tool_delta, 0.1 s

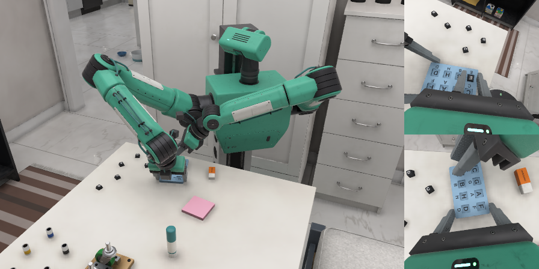R -104 748 969, 6 88 48, 99 -1 -11, 84. L -102 722 1074, -66 75 7, 11 0 99, 26. Camera 767, 0 51 86, 100 0 0

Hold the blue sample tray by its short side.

R500500500500500500492 L507500469
